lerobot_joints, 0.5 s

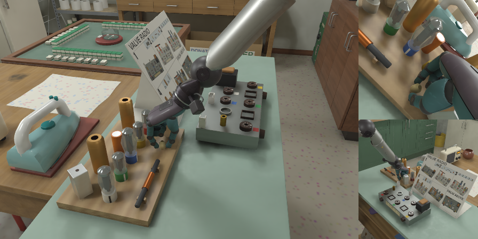R joints 28 69 25 81 -17 3 -23, 672 -58 39, 0 0 -100, 97 26 0, 8, tips 15 31 124, 16 64 125, 6 44 74, -10 40 66, -21 39 60. Torso joints 755. Base. Camera 476 513 525, 21 -80 -56, -97 -24 -1
{"j1.pos": 27.9, "j2.pos": 68.6, "j3.pos": 25.1, "j4.pos": 80.7, "j5.pos": -16.8, "j6.pos": 2.5, "j7.pos": -22.9, "grip.pos": 8, "thumb_x.pos": 15.2, "thumb_y.pos": 31.3, "thumb_z.pos": 124.1, "index_x.pos": 15.7, "index_y.pos": 64.5, "index_z.pos": 125.5, "middle_x.pos": 6.2, "middle_y.pos": 43.5, "middle_z.pos": 74.0, "ring_x.pos": -9.7, "ring_y.pos": 40.1, "ring_z.pos": 65.9, "little_x.pos": -21.2, "little_y.pos": 39.1, "little_z.pos": 59.8, "t1.pos": 754.5, "forward.pos": 0.0, "left.pos": 0.0, "turn_left.pos": 0.0}

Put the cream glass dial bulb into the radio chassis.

{"j1.pos": 27.9, "j2.pos": 68.6, "j3.pos": 25.1, "j4.pos": 80.7, "j5.pos": -16.8, "j6.pos": 2.5, "j7.pos": -22.9, "grip.pos": 1, "thumb_x.pos": 15.5, "thumb_y.pos": 36.1, "thumb_z.pos": 123.1, "index_x.pos": 15.7, "index_y.pos": 59.6, "index_z.pos": 124.9, "middle_x.pos": 6.2, "middle_y.pos": 43.4, "middle_z.pos": 73.0, "ring_x.pos": -9.9, "ring_y.pos": 39.8, "ring_z.pos": 64.8, "little_x.pos": -20.6, "little_y.pos": 39.1, "little_z.pos": 58.5, "t1.pos": 754.5, "forward.pos": 0.1, "left.pos": 0.0, "turn_left.pos": 0.0}
